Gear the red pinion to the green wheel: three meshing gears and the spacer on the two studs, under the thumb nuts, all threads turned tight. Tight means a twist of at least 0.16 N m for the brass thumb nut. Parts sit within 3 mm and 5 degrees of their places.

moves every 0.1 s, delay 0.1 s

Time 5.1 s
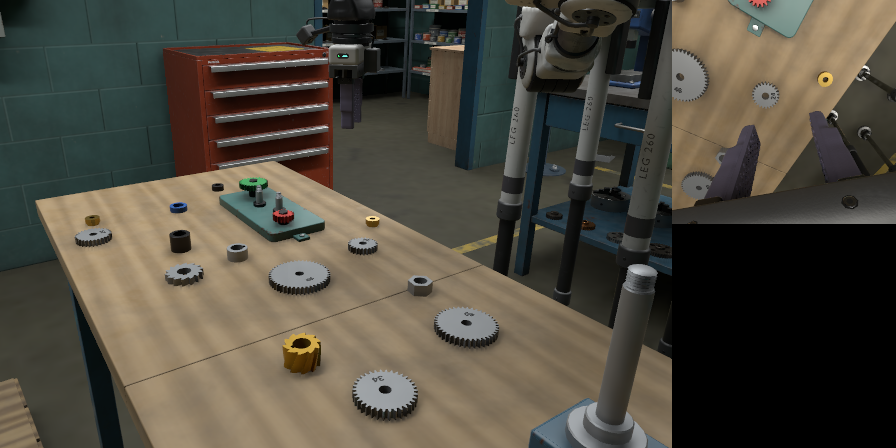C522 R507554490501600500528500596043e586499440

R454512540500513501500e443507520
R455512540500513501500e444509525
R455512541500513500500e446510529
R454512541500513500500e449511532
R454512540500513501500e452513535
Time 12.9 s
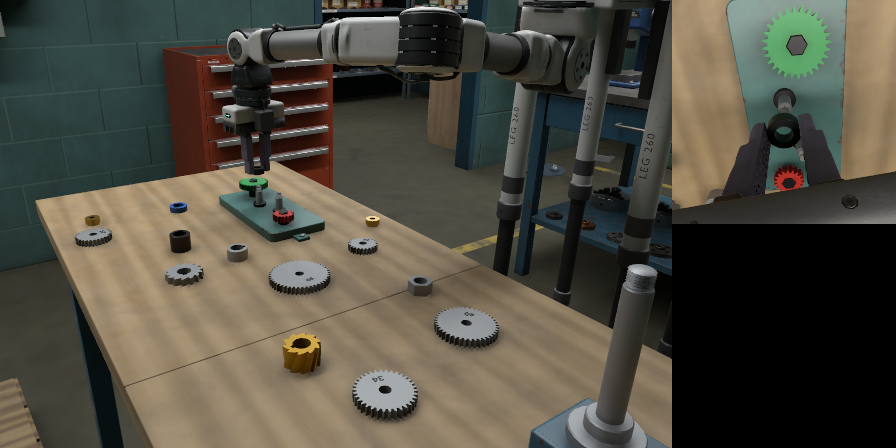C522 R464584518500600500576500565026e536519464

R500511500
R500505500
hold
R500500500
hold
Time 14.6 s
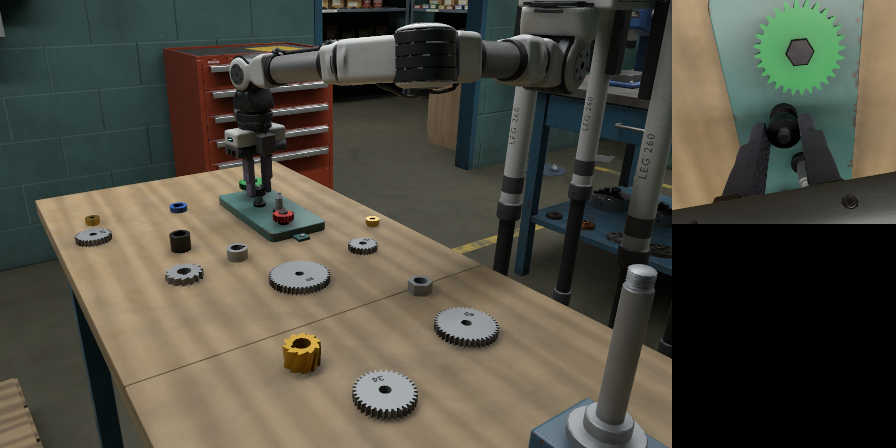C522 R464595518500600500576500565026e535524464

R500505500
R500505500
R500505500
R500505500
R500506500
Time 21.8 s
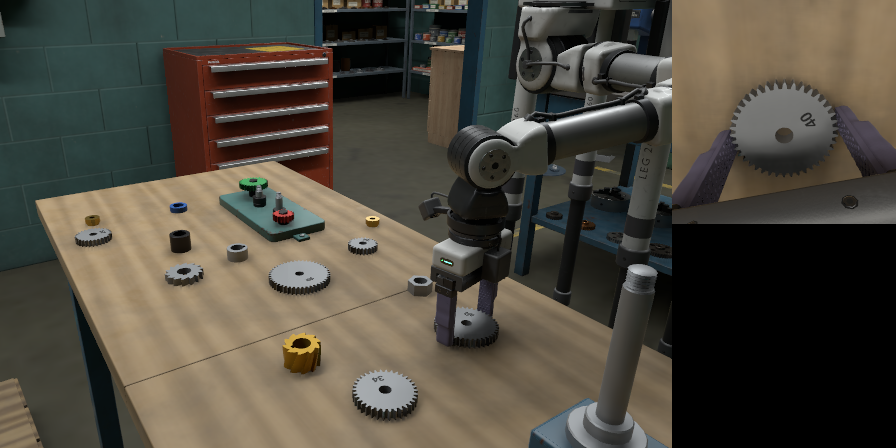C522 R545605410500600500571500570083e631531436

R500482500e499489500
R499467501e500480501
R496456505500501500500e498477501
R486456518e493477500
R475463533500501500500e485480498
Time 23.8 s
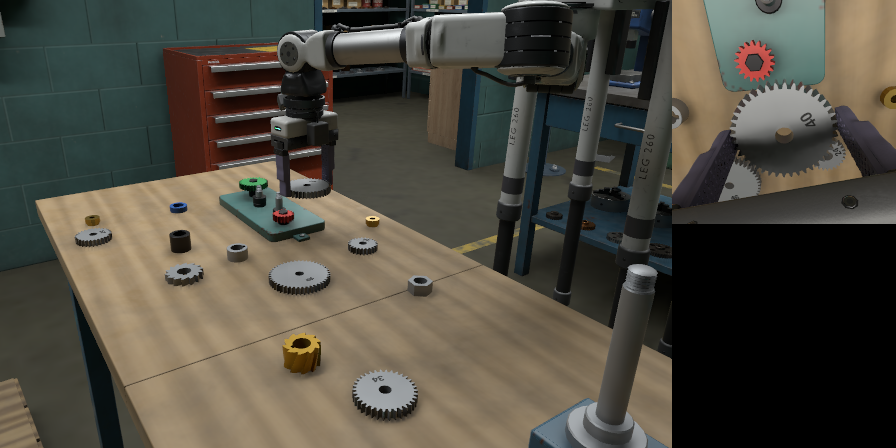C522 R488582490500600500576500565083e565516442

R475504534e465503522
R481507526e475504517
R487509519
R493509510
R496508504
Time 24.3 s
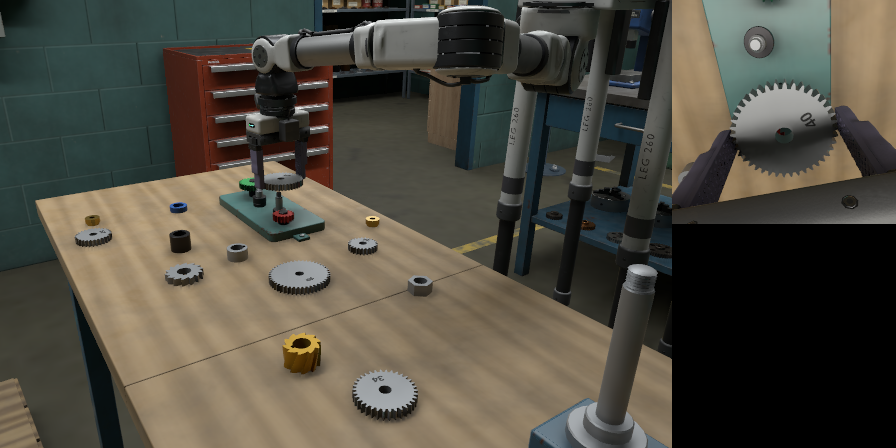C522 R476586508500600500576500565083e548518453

R499505502
hold
hold
hold
hold
R500499499
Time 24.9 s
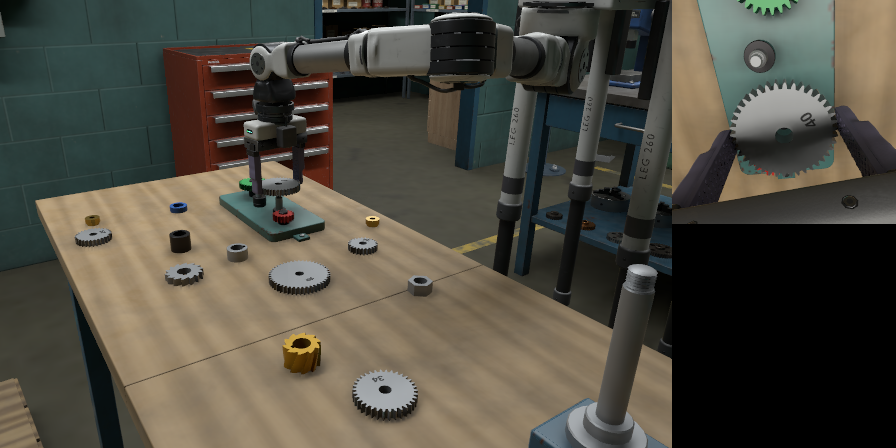C522 R475589509500600500576500565083e546520454

R500501499
R500503500
R500504500
R500504500
R501504500
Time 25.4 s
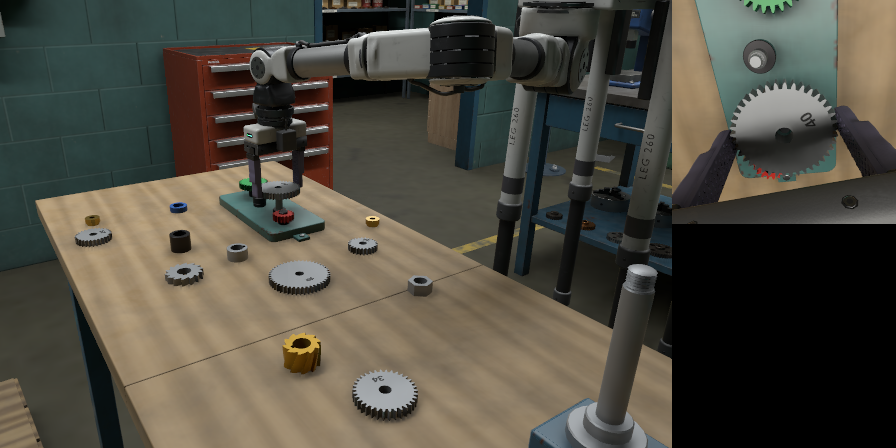C522 R475590509500600500576500565083e546521453

R501504500
R500504500
R500504500
R500504500
R500504500
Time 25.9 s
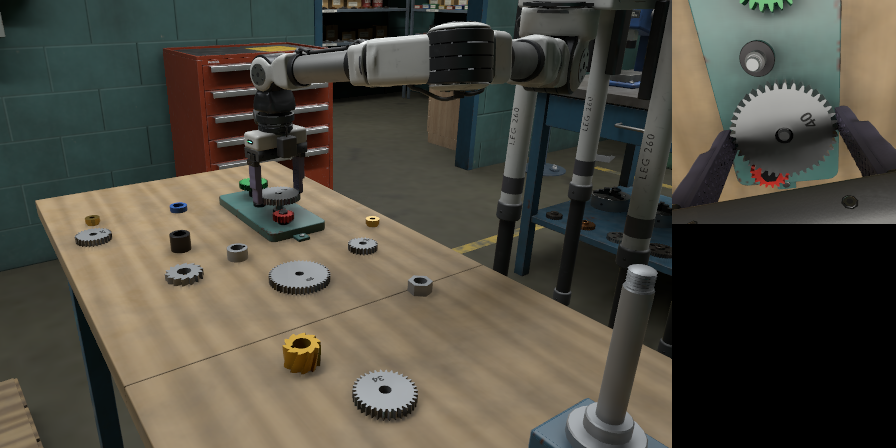C522 R475594509500600500576500565083e546523453

R500504500
R500504500
R500504500
R500504500
R500504500e499498501
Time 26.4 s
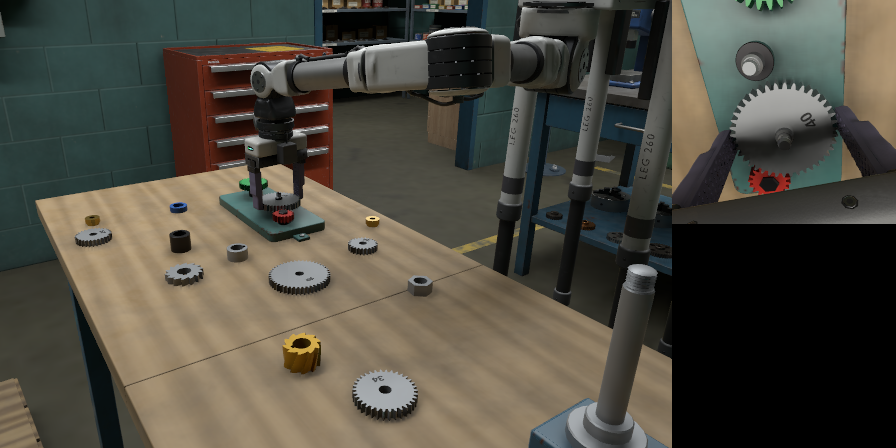C522 R475596509500600500576500565083e546525453

R500504500
R500502500
hold
hold
R501500500500500500510
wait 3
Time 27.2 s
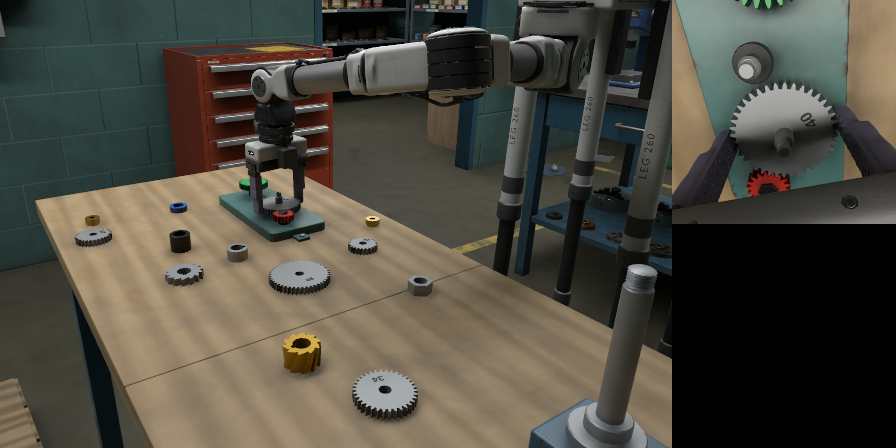C522 R475598509500600500576500565083e546525453

R500500500
hold
hold
hold
hold
R500491500
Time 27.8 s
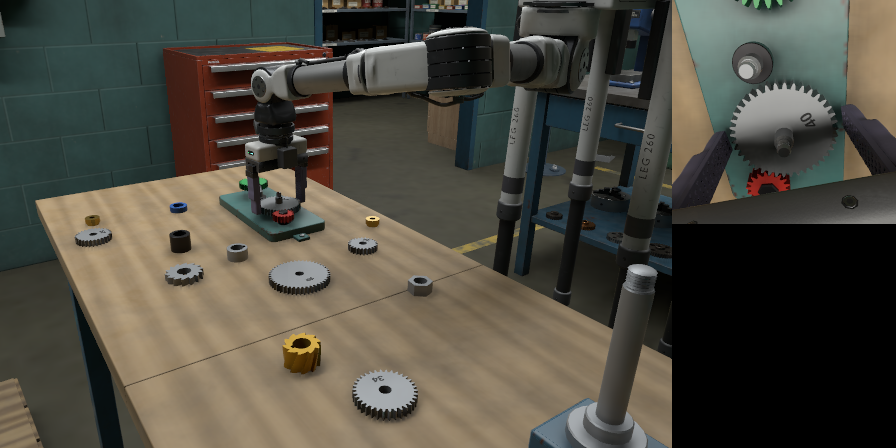C522 R475598509500600500576500565093e546525453

R501481499500500500474
R507470494
R514465487e517480490
R529474475e532483480
R542487465e547489472
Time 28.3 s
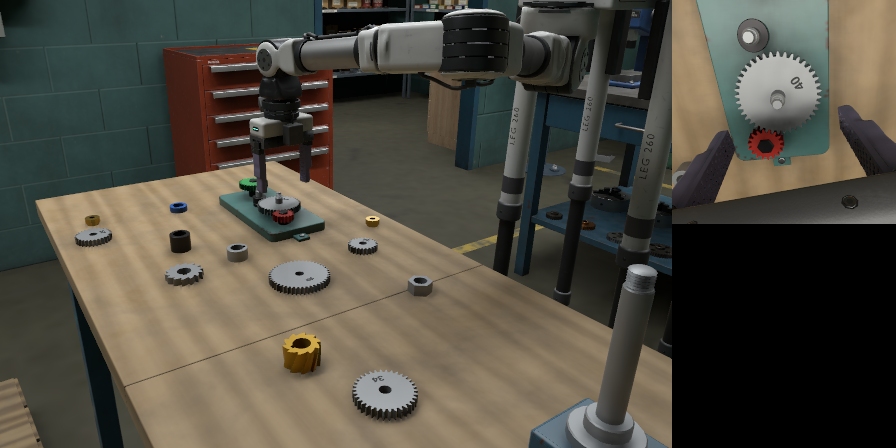C522 R479585505499600500577500564081e550519451

R548495459500499499500e555493471
R549499459e557495475
R547505461e557500479
R543512464e552506484
R534521472e541509489
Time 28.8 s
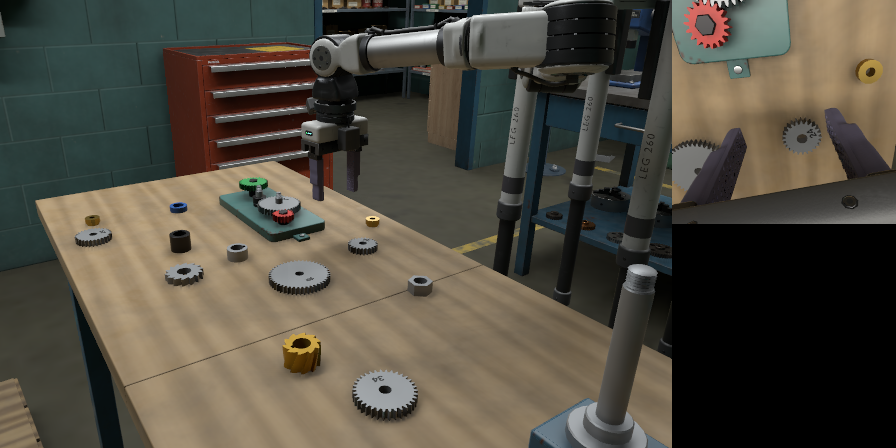C522 R505585483500600500576500565067e579515437

R524527481e528511493
R514528489e514512496
R506526494
R502520498
R501512499
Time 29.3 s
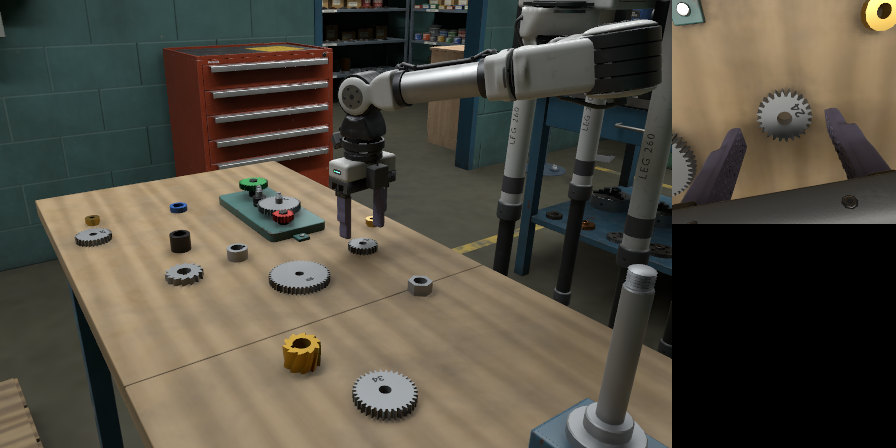C522 R514598475500600500576500565067e592521433

R501506500
R500502500
hold
hold
R500505500
R500510500500501500500
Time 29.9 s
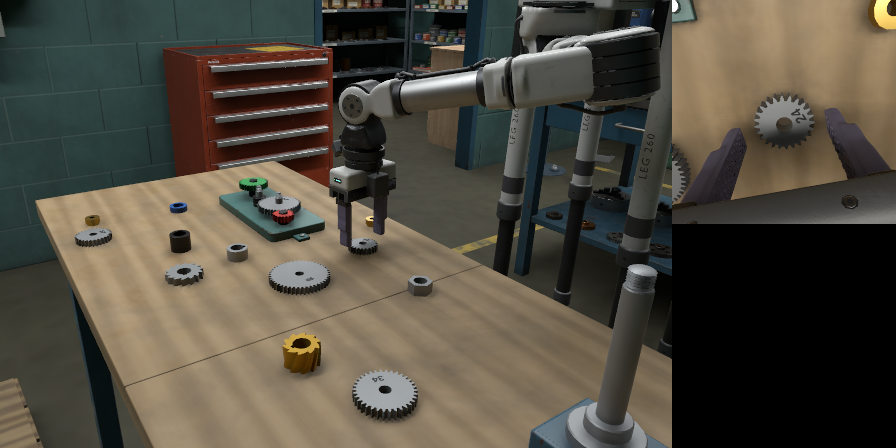C522 R514601475500600500576500565067e592523433

R500510500
R500507500500501500500
R500504500
hold
hold
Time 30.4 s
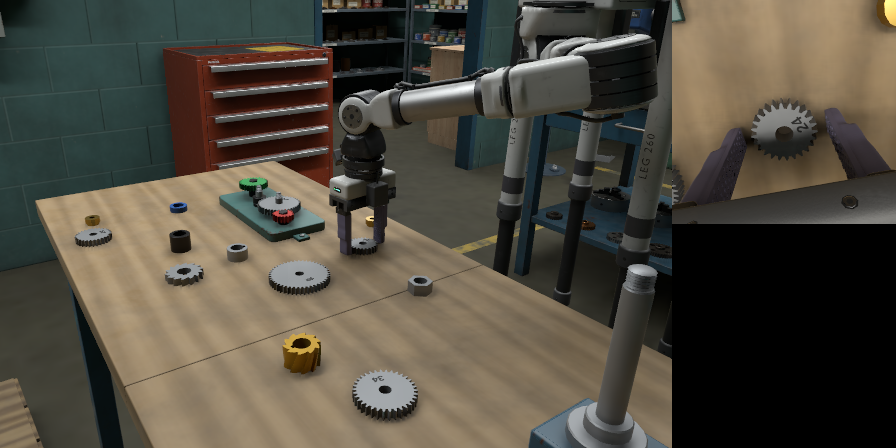C522 R514605475500600500577500564067e592526433

R500500500500500501460
R500500500500500500460
R500500500500500500460
hold
hold
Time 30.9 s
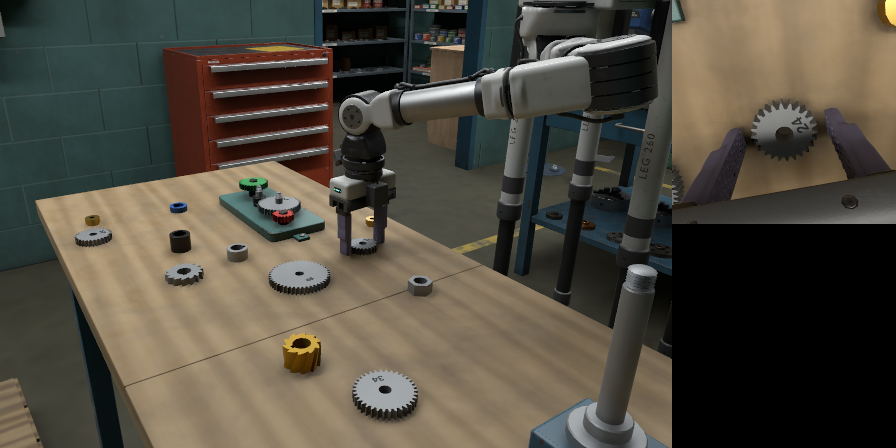C522 R514605475500600500577500564067e592526433

hold
hold
R500500500500500500460
R500500500500500500460
R500500500500500500490
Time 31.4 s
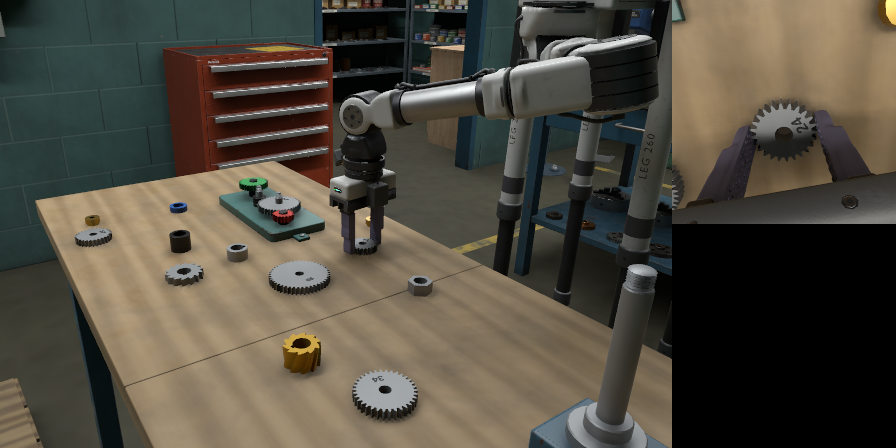C522 R514605475500600500577500564051e592526433

R500500500500500500490
R500500500500500500490
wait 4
R500491500
R500481500e502487501
R498469501e501480502
R495459504e498479503
R483458514e481481506
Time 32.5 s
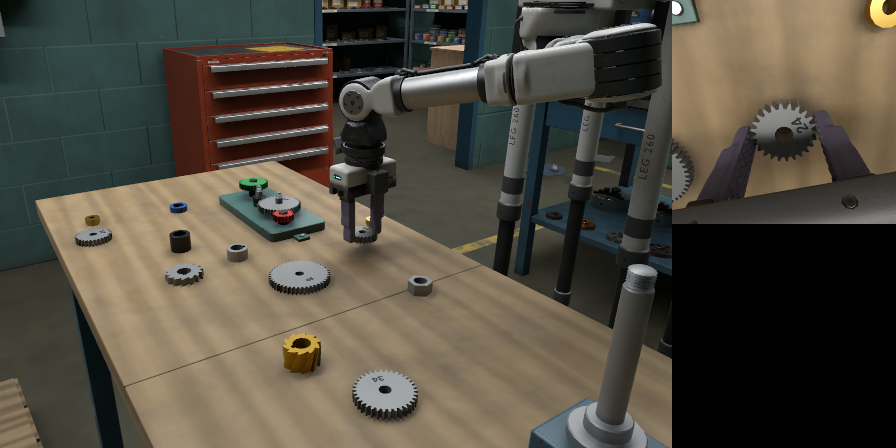C522 R514597475500600500577500564051e592521433

R469464526e462484510
R458479535500499500500e447490515
R454493539e442498519
R454499538e444502522
R457500536e449503524
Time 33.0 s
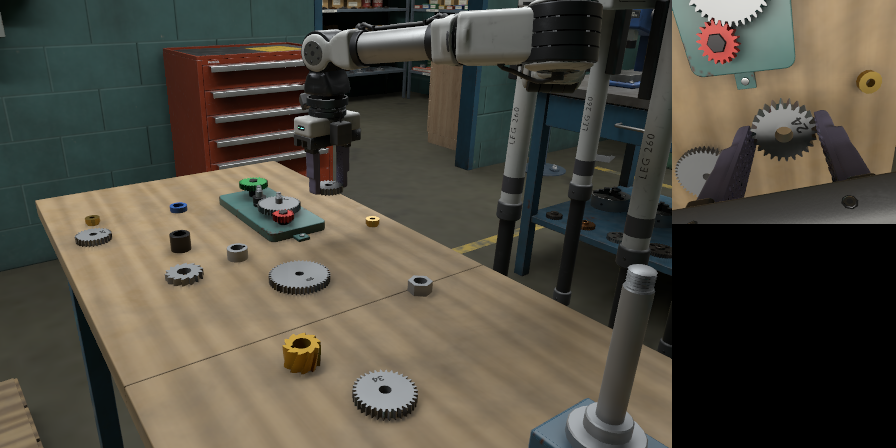C522 R497582490500600500576500565051e572515439

R462503532e457504523
R468506527e465506521
R476509520500499500500e474507517
R482511514e481507513
R489511508
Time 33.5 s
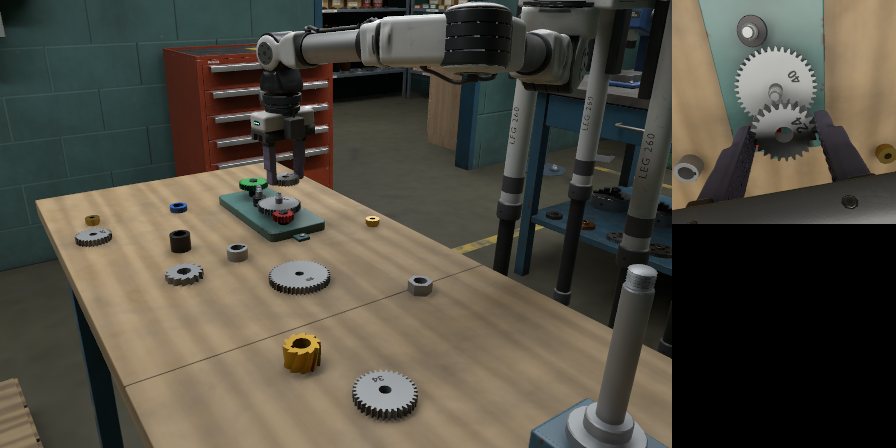C522 R478585506501600500576499565051e549517452

R496509504
R499505501
R500501500
R500500500
hold
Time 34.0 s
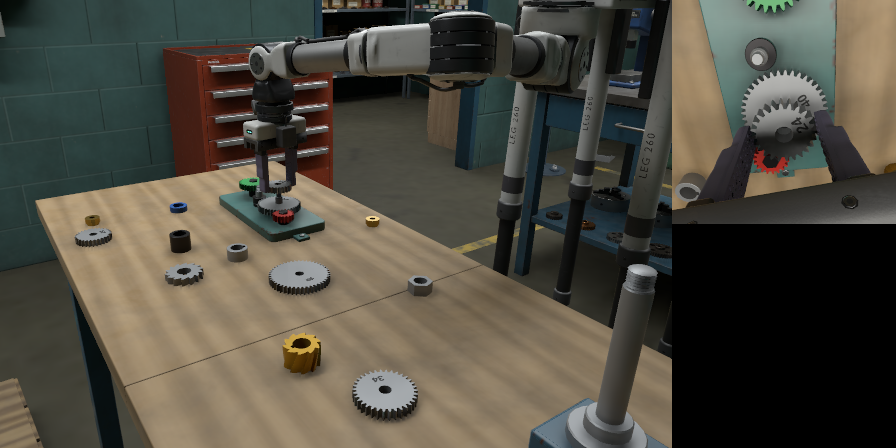C522 R475589509500600500576500565051e546520454

hold
R500500500
R501501500
R501503500
R500504500
R500505500
R500504500
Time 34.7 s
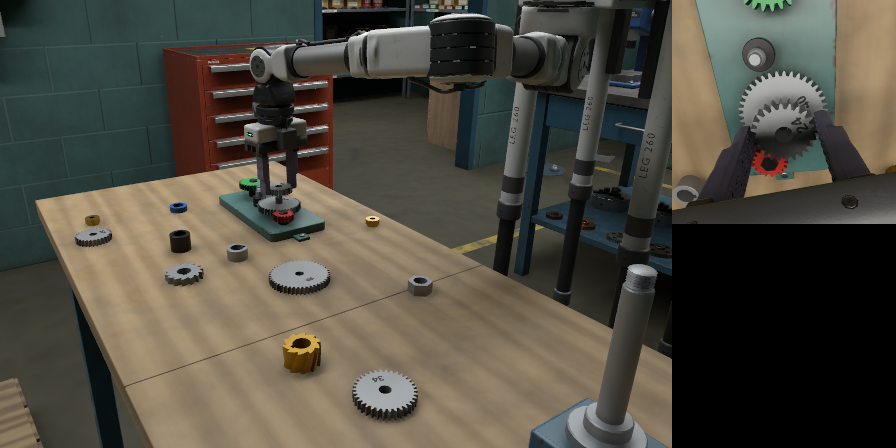C522 R475590509500600500576500565051e546520454

R500504500
R500505500
R500505500
R500504500
R500504500
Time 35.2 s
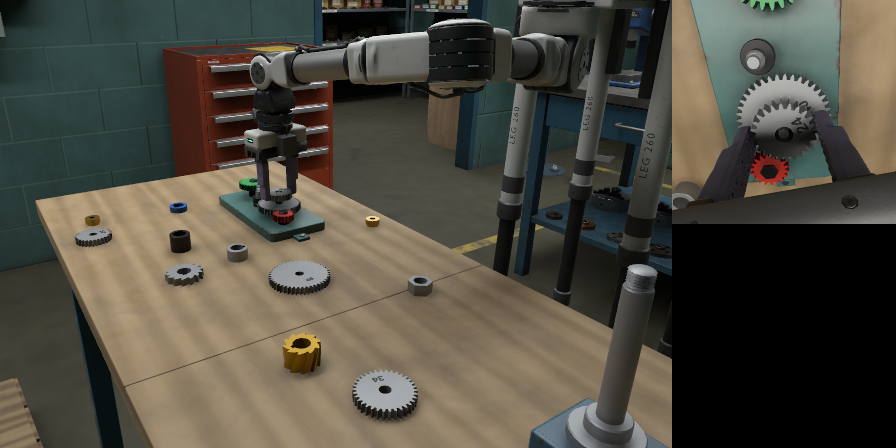C522 R475593509500600500576500565051e546522453

R500505500
R500505500
R500504500
R500502500
hold
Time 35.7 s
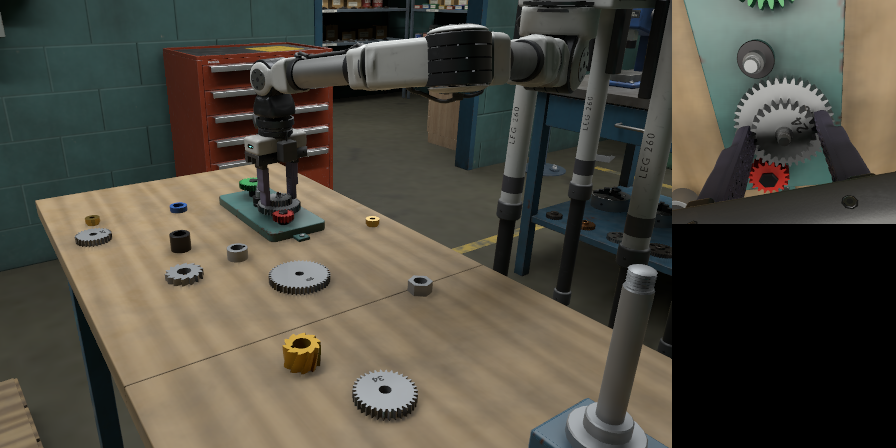C522 R475595509500600500576500565051e546524453

hold
R500501500500500500511
R500500500
hold
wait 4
R501491499e501493500
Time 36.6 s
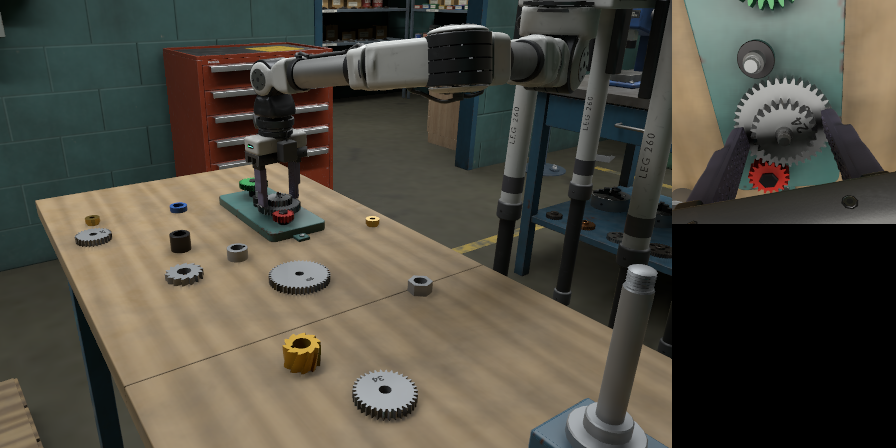C522 R475595509500600500576500565062e546524453

R501482497e505487498
R504474487e512485493
R509473474500500500526e520486487
R513481457e529490481
R517492445e536498477
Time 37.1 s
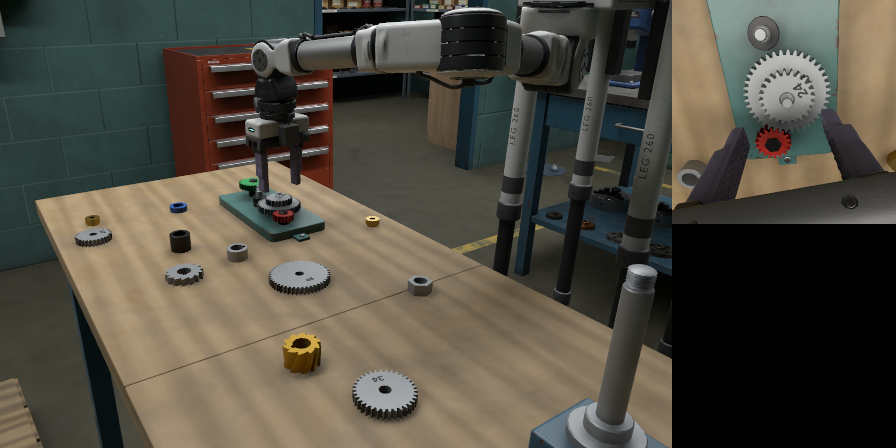C522 R477585503500600500576500565062e551518450

R519498440e540500477
R520500439e539501480
R520501439e538501483
R519501439e535503486
R519500439e533501489
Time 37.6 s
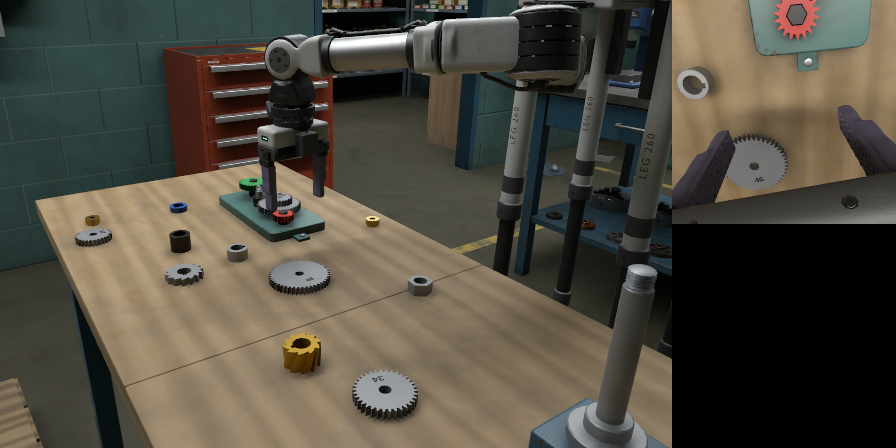C522 R487583471500600500576500565088e572517439

R519500439e530502491
R519500440e527503493
R519500440e522503495
R520501439e520503496
R520500439500500500500e516505496
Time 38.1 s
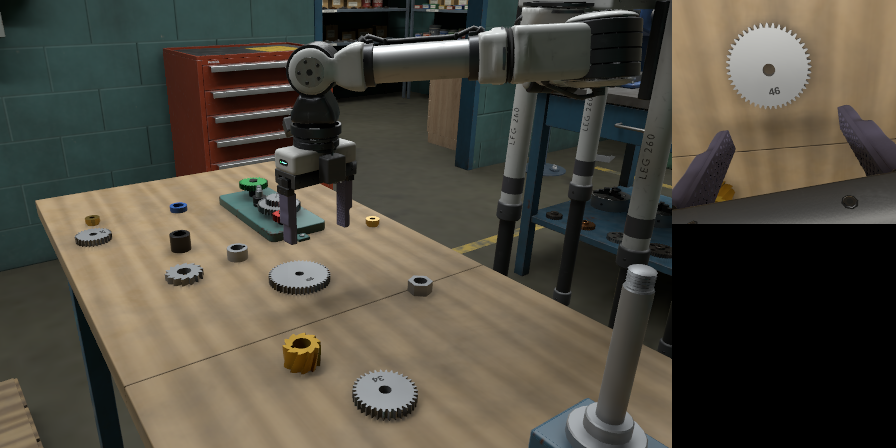C522 R497583437500600500576500565088e588519434

R519500440e511506497
R519500440e506504498
R519501440e502504499
R519501440e496505499
R518505443500500500500e492510500
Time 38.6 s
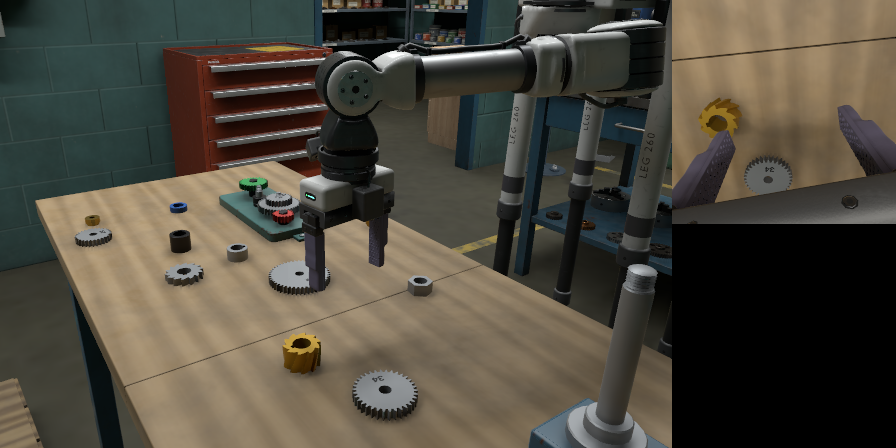C522 R507583403500600500576500565088e593521433

R516510448e487510501
R512520459
R508527471
R504529484
R502526492
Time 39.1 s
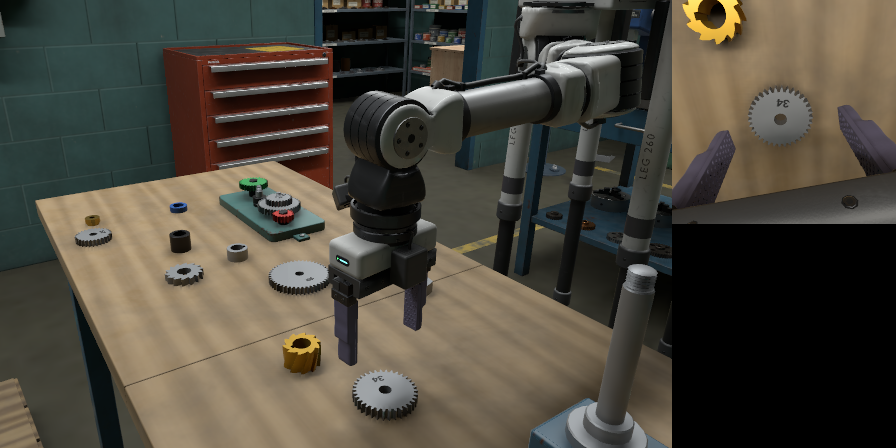C522 R515591378500600501576500565088e587529433

R500519497
R500513499
R499507500
hold
hold
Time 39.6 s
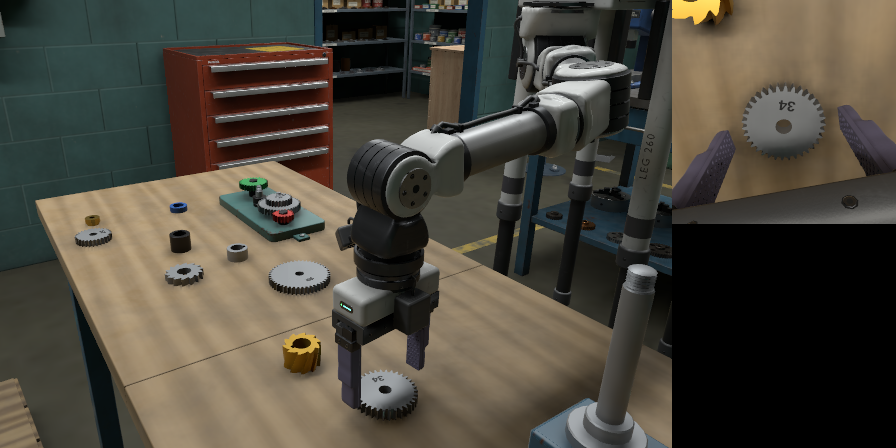C522 R516601376500600500576500565088e585534434

hold
R501504499500504500500
R501509498500507500500
R501510499500506500500
R500507500500504500500
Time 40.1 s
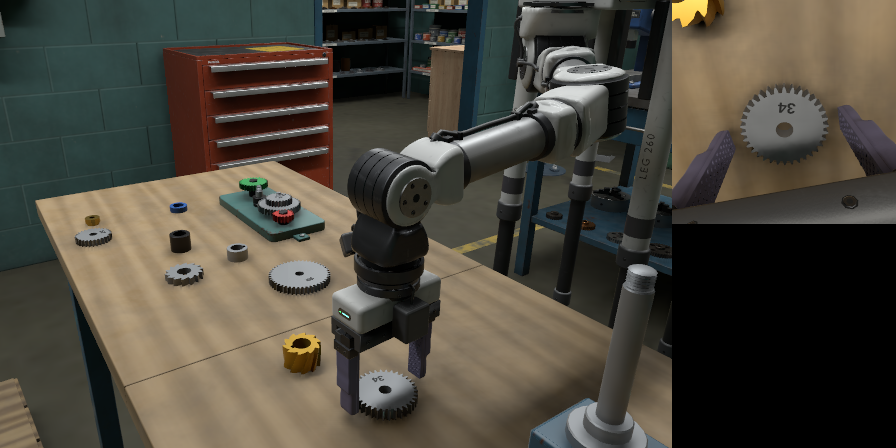C522 R516603375500600500580500560088e585535434

hold
R500501500
R500500500500500500460
R500500500500500500460
R500500500500500500460
hold
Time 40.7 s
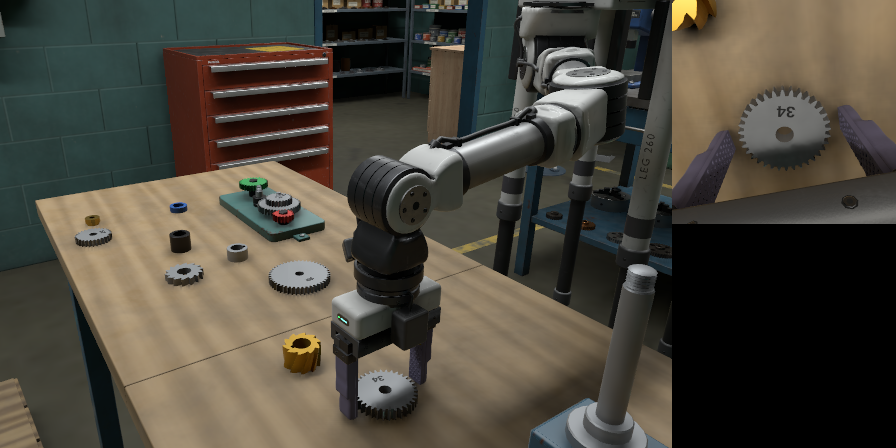C522 R516605376500600500581500558086e585536434

R500501500500500500460
R500500500500500500490
R500500500500500500490
R500500500500500500490
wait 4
R500492500
R500481500e501487499
R499466502e502478499
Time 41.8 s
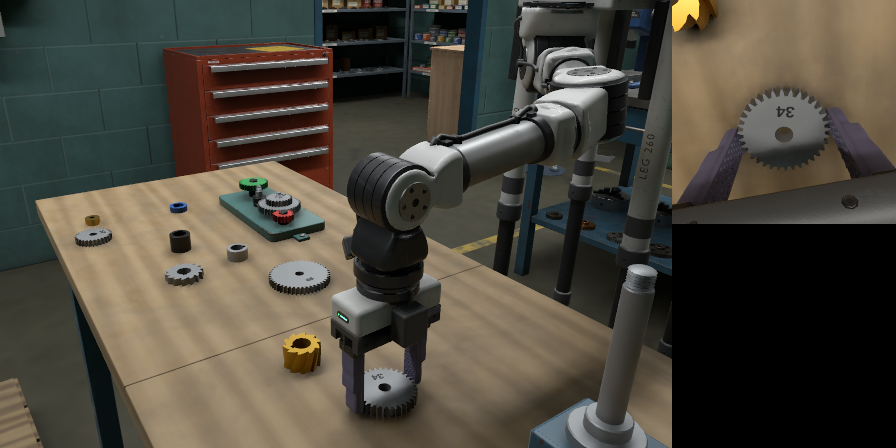C522 R516603376500600500581500558071e585536434

R498456507
R492457522500499500500
R485465539
R480479552500498500500e513482500
R478491558500498500500e507488500
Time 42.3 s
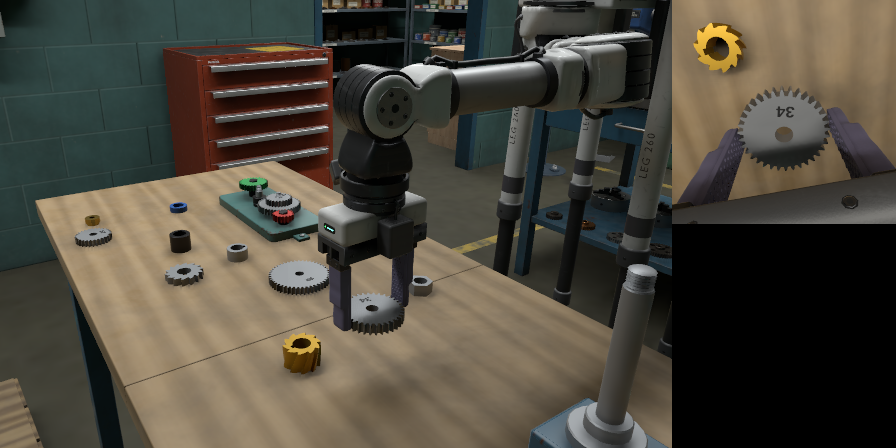C522 R512584385500600500581500559071e590525433

R478498560e503492501
R478499561501498500500e497495501
R477500561e492496502
R477499561500498500500e488495503
R477499560e482495504
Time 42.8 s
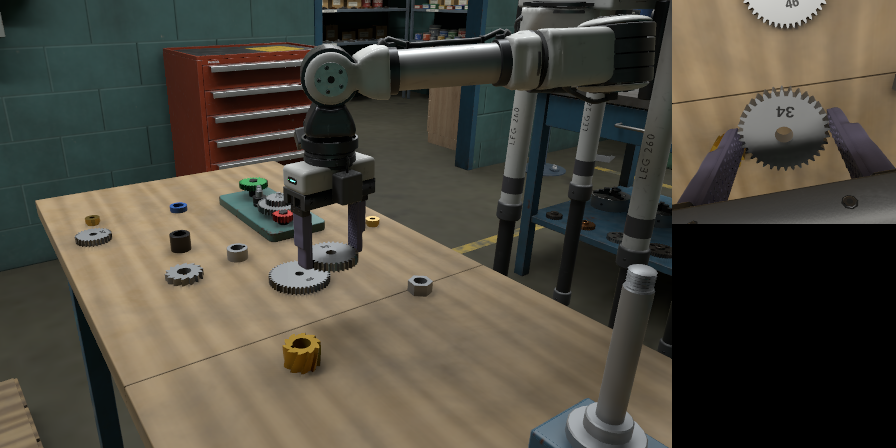C522 R501582418500600500579500562071e590520433

R477499560500499500500e478496505
R477499560500498500500e475497506
R478499560e474499507
R478499560501498500500e471499509
R478499560e467497512
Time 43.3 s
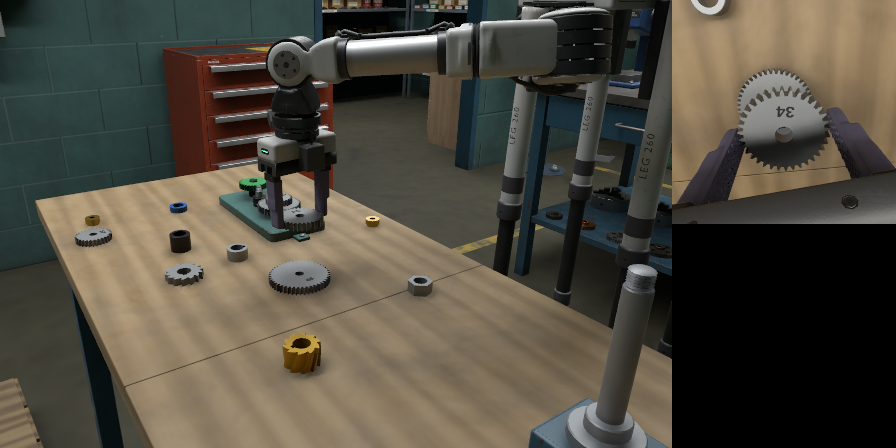C522 R488582454500600500577500564071e578518437

R477499560500499500500e465496515
R478499560500499500500e464499517
R478499559500498500500e463499520
R478499559500498501500e462499523
R478499557e463500525
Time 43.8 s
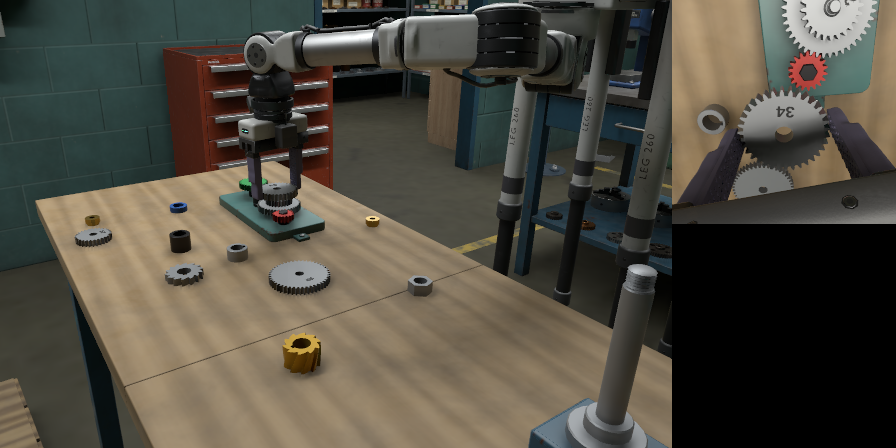C522 R476583487500600500574500567071e559517445

R480499554500499500500e466499526
R483501547e470501525
R485503540e474505523
R488507531e481506518
R492510523e486505514
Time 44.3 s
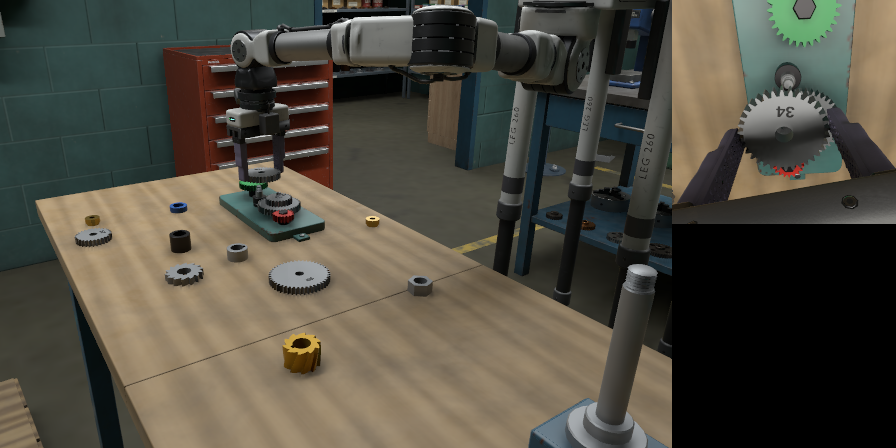C522 R466584513501600500574500568071e541518459

R495510513e492505508
R498509506e496506503
R499505502e500502500
hold
hold
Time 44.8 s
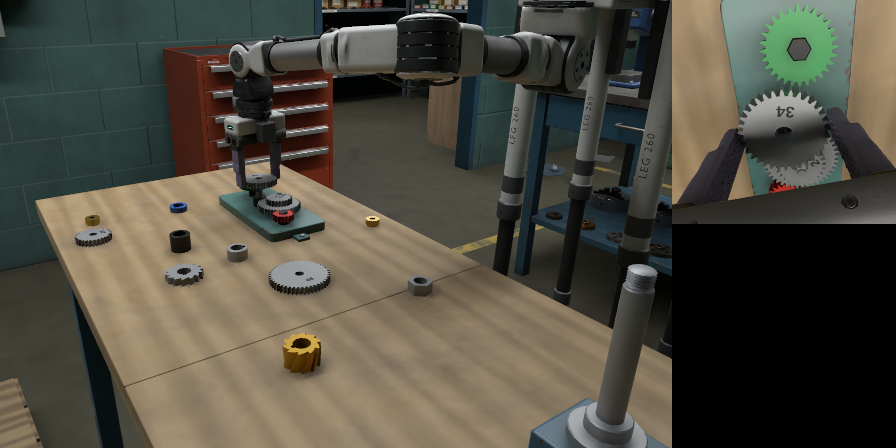C522 R464589518500600500574500568071e536520464

hold
hold
R500500500
R500501500
R500502499
R500503499
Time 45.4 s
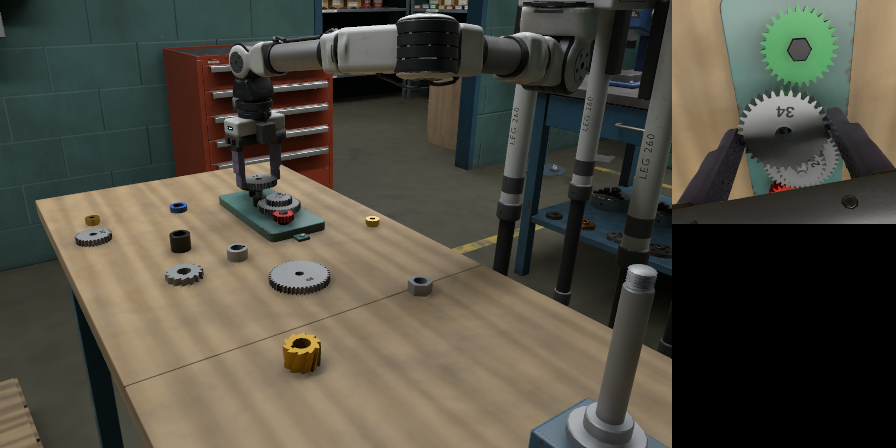C522 R464589518500600500574500568071e536521464

R500504500
R500504500
R500504500
R500504500
R501504500
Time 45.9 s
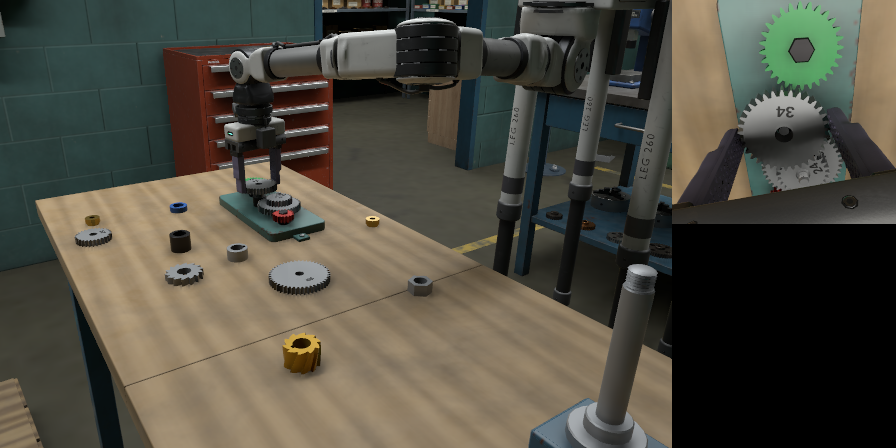C522 R464592518500600500574500568071e536522464

R501504500
R501504500
R500504500500500500500
R500504500
R501503500
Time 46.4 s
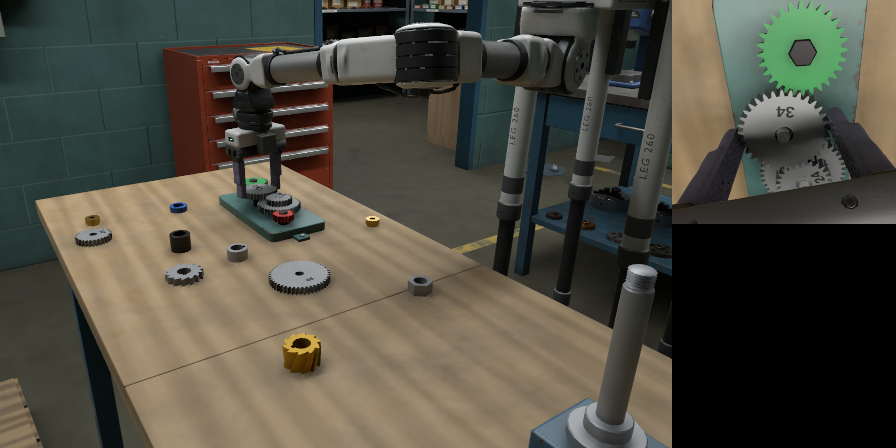C522 R464595518500600500574500568071e536524464

R501502500
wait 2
R501501500500500500511
R501500500
hold
R500500500
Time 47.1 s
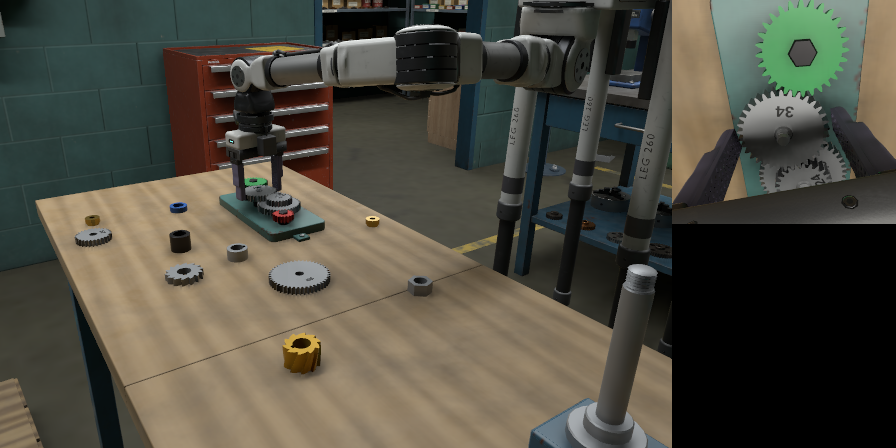C522 R464595518500600500574500568082e536524463

hold
hold
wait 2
R501492500
R503484499500498500461
R510477497500490500500e508483494
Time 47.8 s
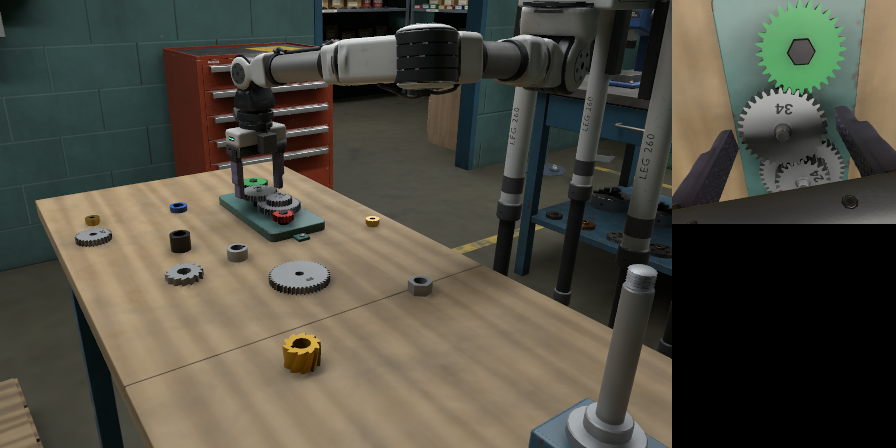C522 R465593518500600500573500568082e536524463

R520474494500481500500e515478488
R535480490500472500500e525480479
R548490487500466500500e534483473
R555497485500464500500e539486472
R557499485500464499500e542485474
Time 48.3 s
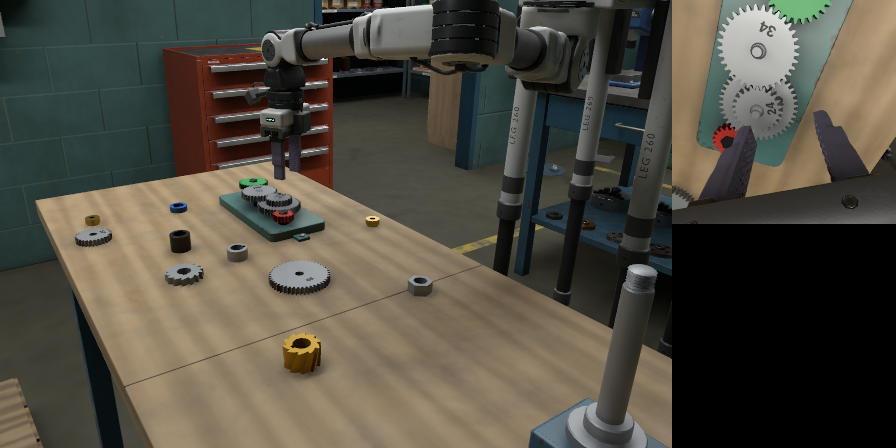C522 R482584513499600500535500594044e547514454

R557500485500464499500e544486476
R555502485500464500500e545487479
R550508486500464500500e542489483
R544515488500465499500e535493487
R533521491500468499500e524500491
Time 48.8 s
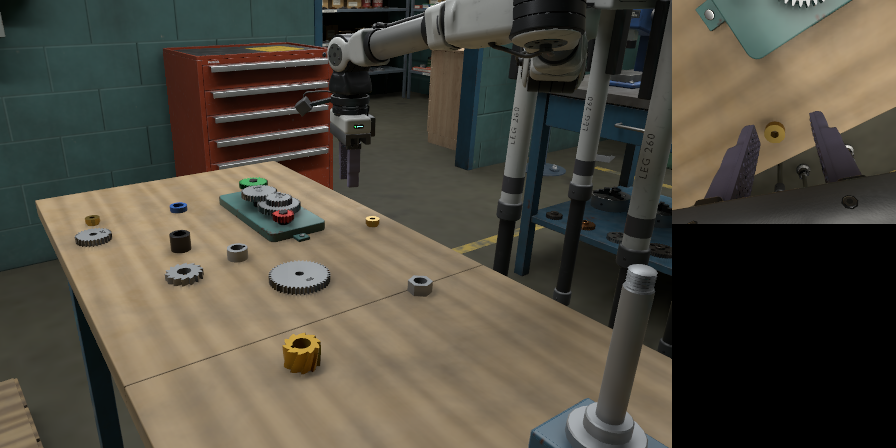C522 R511586505499600500468500595043e570507442

R522525494500473500500e513505494
R513525497500484500500e505507496
R507522499
R502516500
R500511500
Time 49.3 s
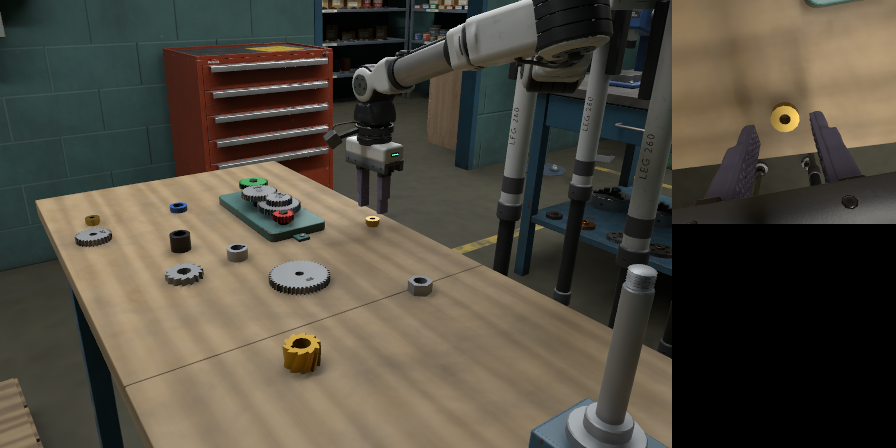C522 R520597503500600500439500580043e577509439

hold
hold
R500500500
hold
R500501500
R500505500501505500500
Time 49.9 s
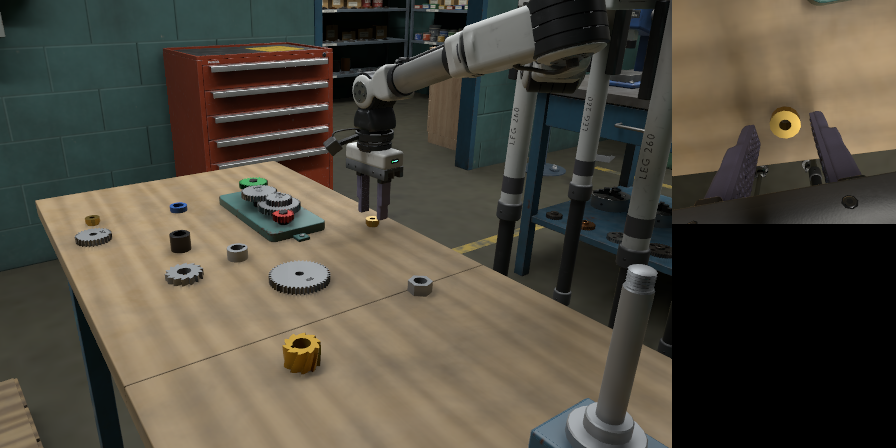C522 R520600503500600500440500580043e576511439

R500510501501510500500
R500511501500509500500
R500508500500506500500
R501504500
hold
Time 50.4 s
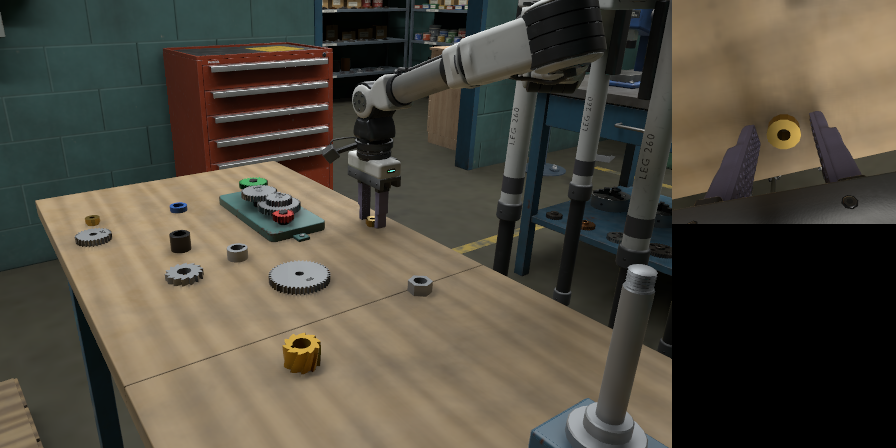C522 R520605503500600500450500587043e575514438

R500500500
R500500500500500500460
R500500500500500500460
R500500500500500500460
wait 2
R500500500500500500472
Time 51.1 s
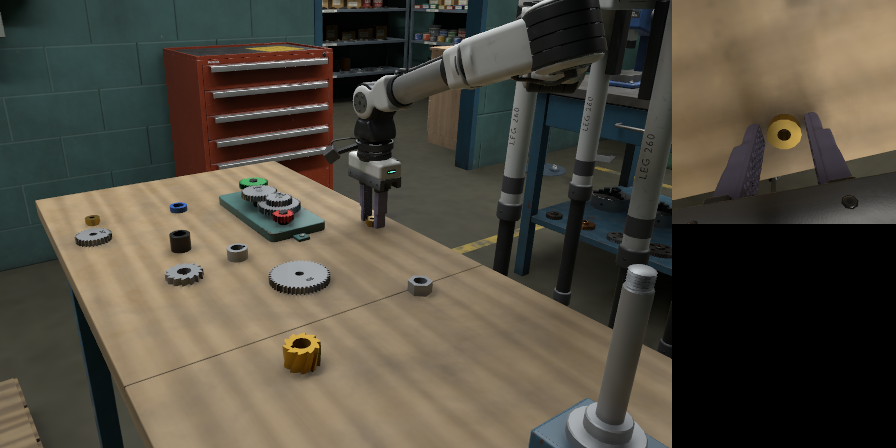C522 R520605503500600500450500587028e576514438

hold
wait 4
R500493500
R500483500500498500500e504486502
R499472500499490500500
R495463500500483500500
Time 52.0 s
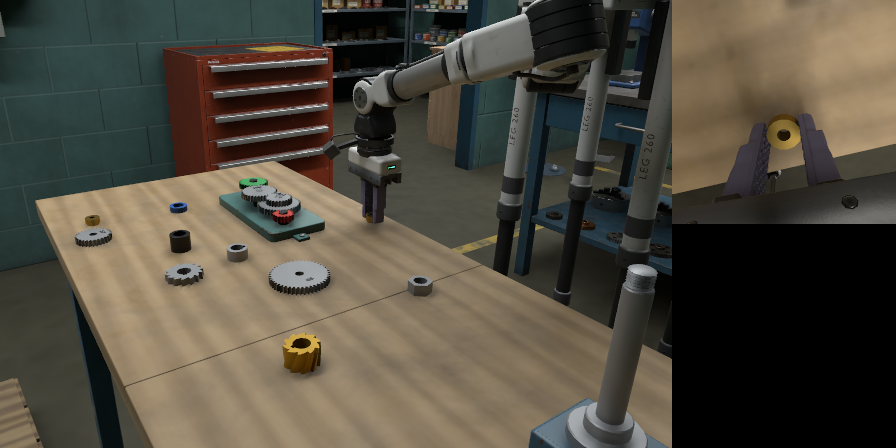C522 R520601503500600500449499586026e576511438

R481460502500479500500
R465463503500478500500e481499507
R452477506500479499500e466508510
R446492506500479500500
R446499506499479500500
